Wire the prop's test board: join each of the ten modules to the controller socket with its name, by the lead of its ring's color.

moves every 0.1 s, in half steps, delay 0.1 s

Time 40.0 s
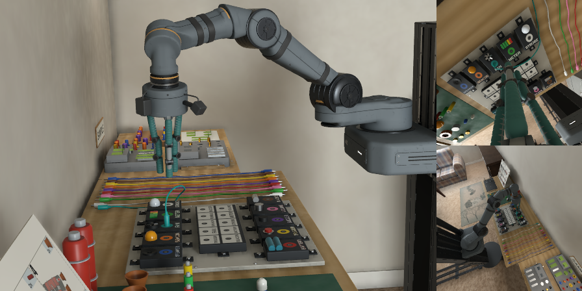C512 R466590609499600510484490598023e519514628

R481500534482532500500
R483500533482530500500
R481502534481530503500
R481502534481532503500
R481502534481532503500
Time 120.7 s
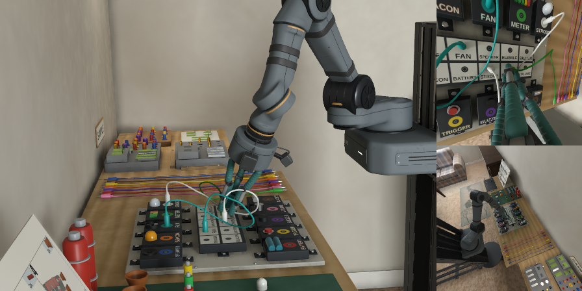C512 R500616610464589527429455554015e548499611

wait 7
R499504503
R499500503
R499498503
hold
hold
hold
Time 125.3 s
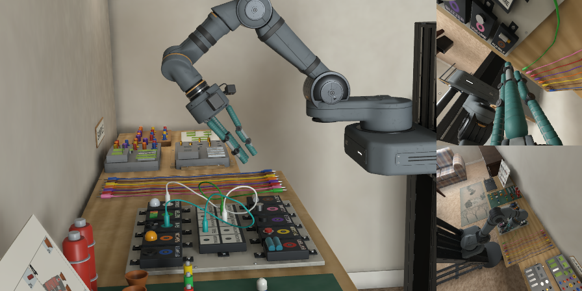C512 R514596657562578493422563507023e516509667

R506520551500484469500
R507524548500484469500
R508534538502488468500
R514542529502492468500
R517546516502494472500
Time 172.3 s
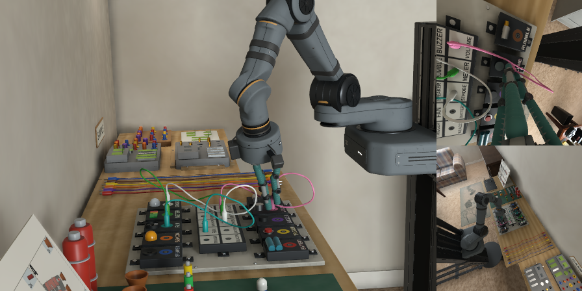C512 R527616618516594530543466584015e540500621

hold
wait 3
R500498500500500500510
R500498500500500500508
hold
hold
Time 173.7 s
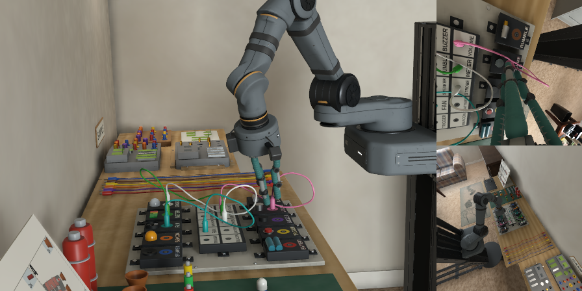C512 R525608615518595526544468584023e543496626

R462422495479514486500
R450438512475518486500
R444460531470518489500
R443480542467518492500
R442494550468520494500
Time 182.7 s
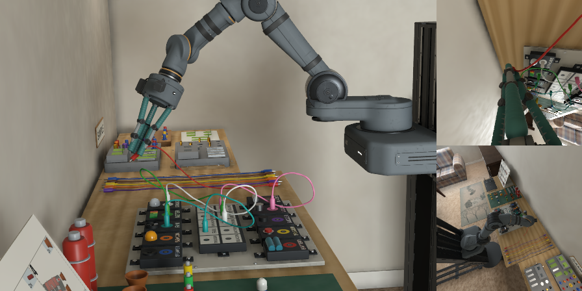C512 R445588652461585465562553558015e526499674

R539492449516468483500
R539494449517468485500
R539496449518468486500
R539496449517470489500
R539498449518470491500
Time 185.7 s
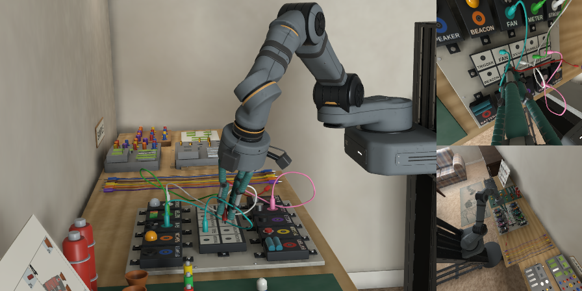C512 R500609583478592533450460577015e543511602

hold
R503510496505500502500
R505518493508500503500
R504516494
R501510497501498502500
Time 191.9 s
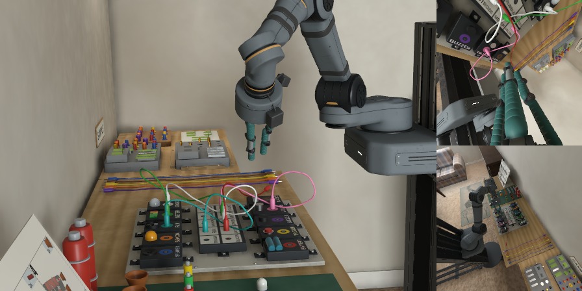C512 R519583615499579561400504493023e550498614

R513508552508478471500
R512512550508478471500
R512516550505480470500
R512520550505480470500
R511522553505480470500
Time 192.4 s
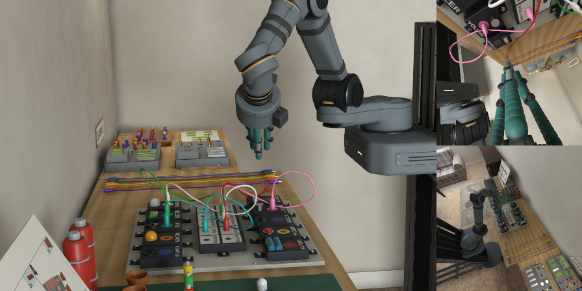C512 R522586629507574566409532474023e547498618

R511524553504480469500
R511524553502480470500
R513526552502480470500
R513528552502480470500
R510528551500482469500
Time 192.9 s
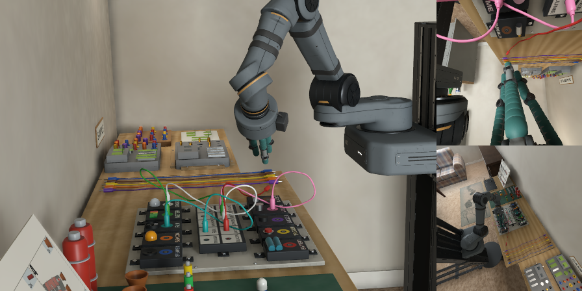C512 R525593644514569571429557459023e541500621

R510526551500482469500
R510528551500482469500
R510532546499482467500
R508540543499484467500
R508546538498486470500
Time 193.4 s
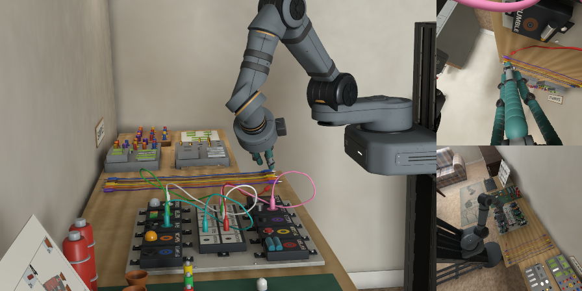C512 R528602658522563575458575449023e532506623

R506544529496488475500
R505538520497490481500
R505528513498492487500
R502518508498494492500
R500510504
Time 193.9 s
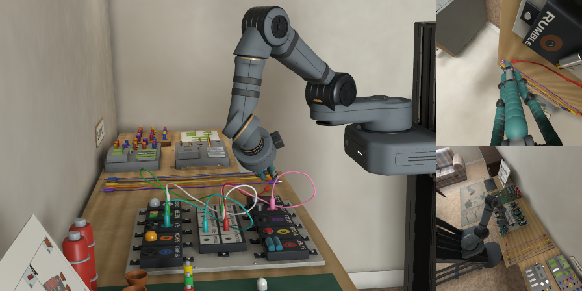C512 R530612665527559576479581445023e525514621

R500502500499500498500
hold
hold
R498504514
R497510529500502500500
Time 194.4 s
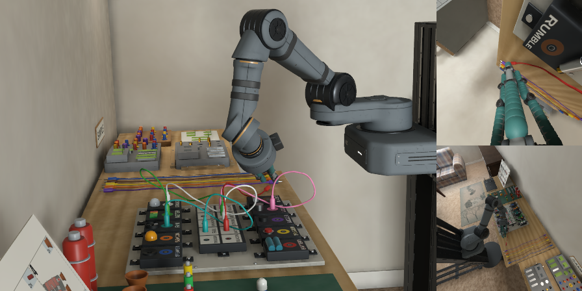C512 R530613665527559576480581444023e524514622

R495514543500506500500
R492516551500506500500
R493518553500506500500
R493518548500504500500
R498524535
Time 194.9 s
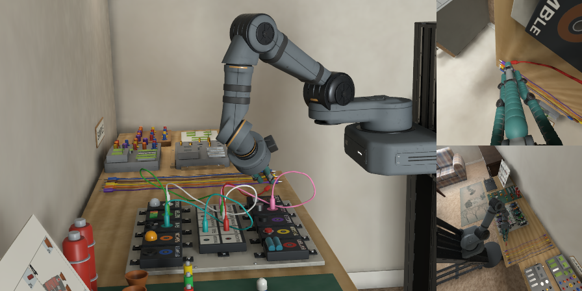C512 R528617678531559575478581446023e517518631

R502528521
R505524509501500502500
R502518504
R501514502
R500510500498500501477
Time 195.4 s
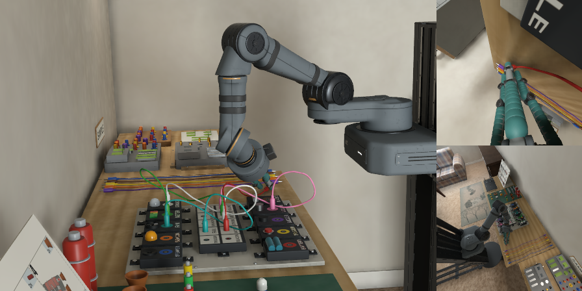C512 R529624682531558575477581446023e514523632

R499506498
R499508498
hold
R496508502
hold
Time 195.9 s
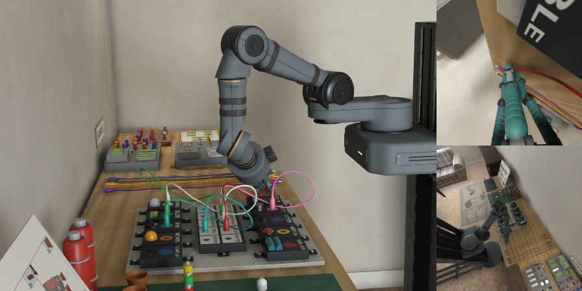C512 R529624682532559575477581446015e514523632

hold
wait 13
R497502499
R499478498499500503500
R501446493502500508500
R503418485502500513500
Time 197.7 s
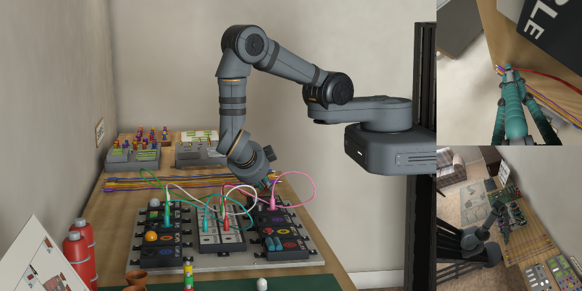C512 R529621682531559575476581446015e517517633

R502406477504500516500
R499406467505500522500
R497412454505502527500
R495426442502502530500
R491440433501502533500
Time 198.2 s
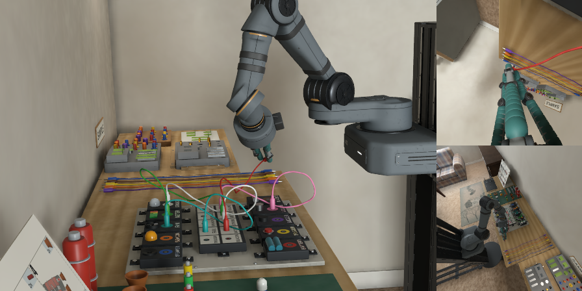C512 R528597672517564575459574447015e539496634

R490452427498502537500
R488462423497504538500
R488466423494504537500
R486468424493504535500
R489468425490504534500
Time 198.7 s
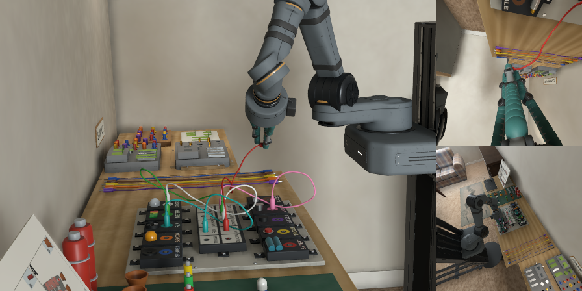C512 R525585652496569572435553445015e554490630

R491468424488504533500
R493472425485504532500
R493474425483504533500
R496476421482506531500
R500480421480506531500
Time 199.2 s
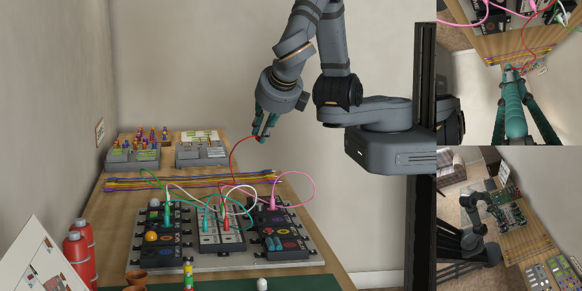C512 R523576631476574563420522444015e564488628

R502484420479506529500
R506484419478506527500
R509488417475506526500
R512490418472506525500
R514492417471506522500
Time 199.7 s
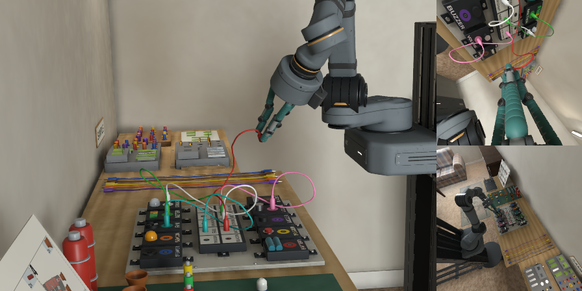C512 R525572608459578548415488448015e571488623

R515494414470506520500
R519498414470506520500
R519500414469508518500
R517508415467508515500
R516520418465506511500
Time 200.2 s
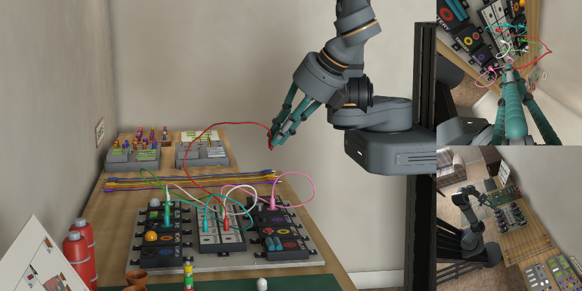C512 R530571584447580529417459463015e576489616

R516538422465506511500
R514554430466508508500
R512572440469506505500
R508586453470504502500
R502594470476504501500e490530471
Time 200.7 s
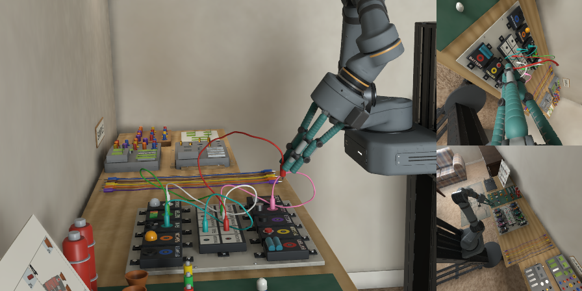C512 R534585565442581508419443484015e578493607

R502592481481504498500
R501580488486502498500
R501566493490500498500
R501548497492500497500
R500530500
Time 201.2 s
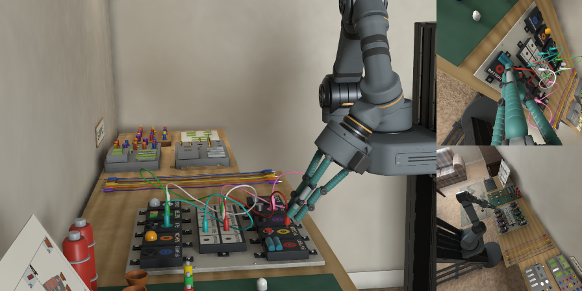C512 R534607560441581498419441494015e576502599

R498514501497500499500
hold
hold
hold
hold
hold
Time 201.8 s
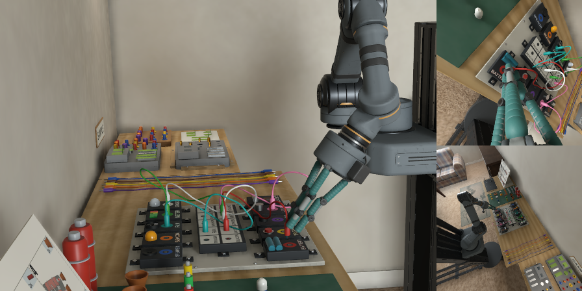C512 R534610560442581497419442496015e576503598

hold
R498500501
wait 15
R502500499
R506502499499500503500
R511506499
R508510498499500503500
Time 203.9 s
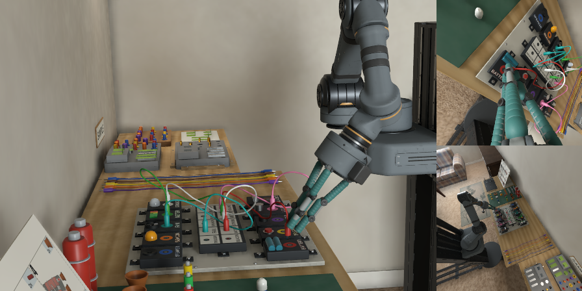C512 R535610560441580496420441496015e577503598

R504512498
R500510500
R498508501
R500508500
R500510500
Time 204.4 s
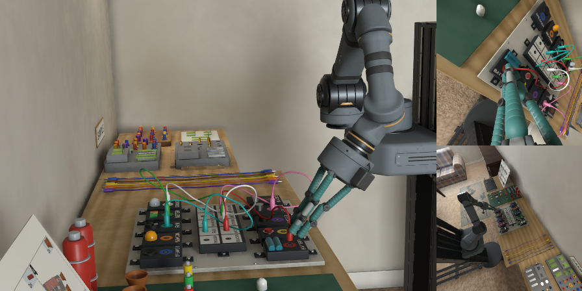C512 R536613560440580496420440496015e578505596

R500510500
R499508503
R498508501
hold
hold
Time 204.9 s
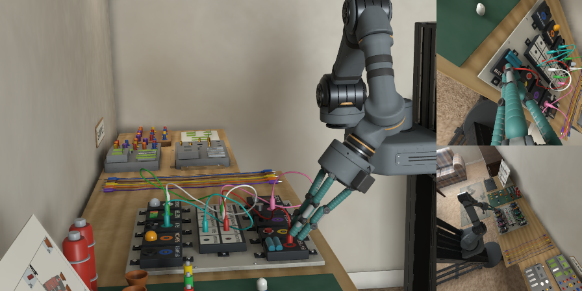C512 R536614560440580496420440496015e578506595

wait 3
R498506501502500490500
R498506501502500481500
R498504501502500477500
R498504501503500479500
R500504500502500490500
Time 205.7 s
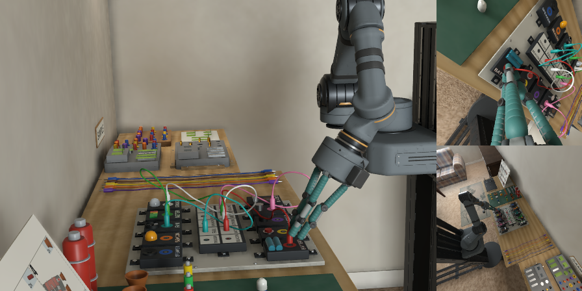C512 R535614560450587497413450496015e572503599

R502506499501500502500
R502510499500500504500
R502514499
R500518500
R499522498
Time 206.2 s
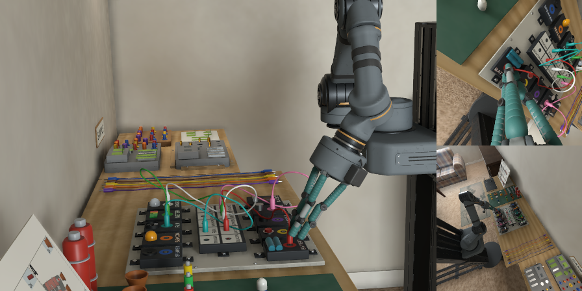C512 R535614560449586497414449496015e573504598

hold
hold
hold
hold
hold
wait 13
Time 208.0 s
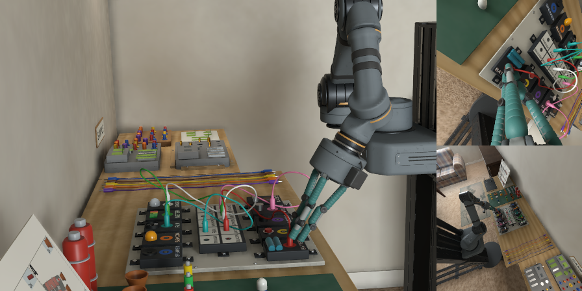C512 R536615560450586497414450496015e573504597

hold
hold
hold
R499504498
R500498500
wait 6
R500498500500500500510
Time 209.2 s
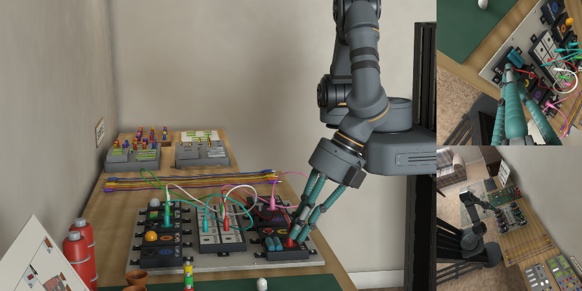C512 R535615560451587497413451496015e573504598

R500498500500500500508
hold
R500500500
hold
hold
R513476500
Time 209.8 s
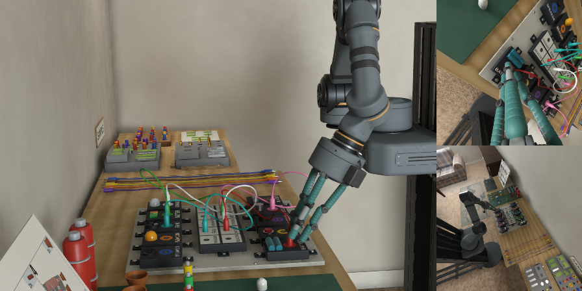C512 R535615560451587497413451496023e573504598

R526452503
R539430511501500497500
R541420524501500493500
R532426549502500486500
R517442574503500479500
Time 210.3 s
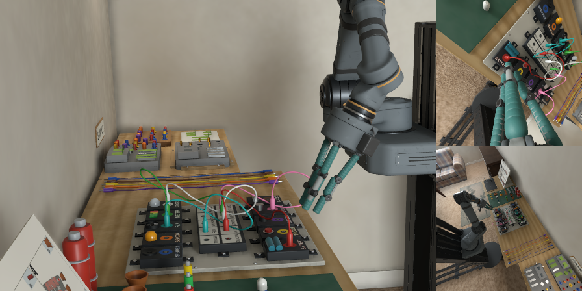C512 R545597566456590497411456495023e576492613

R500464592504502473500
R487482598504502469500
R482492601503500467500
R478496603503500467500
R477498604503500467500
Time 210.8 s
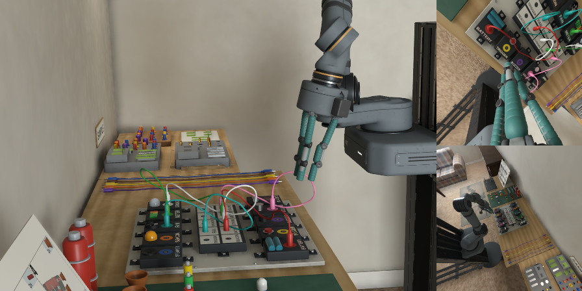C512 R542591592482598498402482494023e568486641

R478500603503500467500
R478500603502500470500
R478500603502500470500
R479502600504500469500
R478506599504500469500
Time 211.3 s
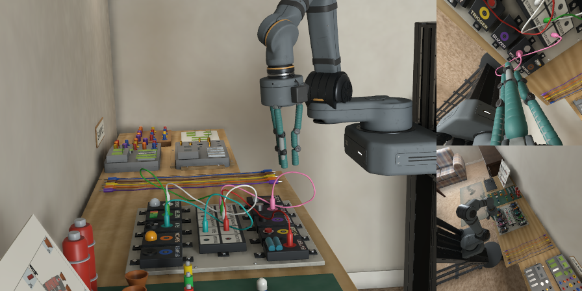C512 R536590620512599500401512494023e560486657

R476508599502498470500
R477508601502498470500
R477510601504500469500
R478512599504500469500
R478514599502498470500
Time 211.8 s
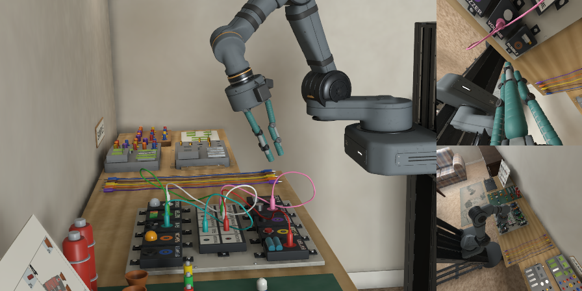C512 R529593648541591502409541495023e543491666

R478516599503498471500
R476518599503498471500
R476520599503498471500
R478520599503498471500
R478520599503498471500
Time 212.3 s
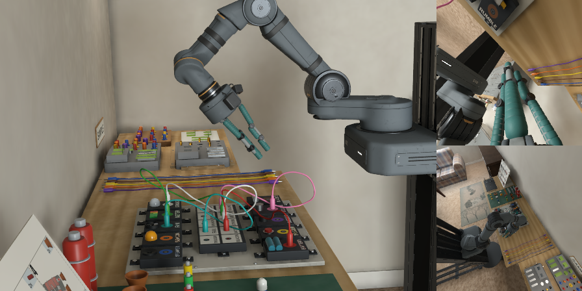C512 R523598676565576503425565495023e521506677

R477522597505498470500
R480528593504498469500
R489546580503498467500
R498562562503498467500
R506566535504498473500
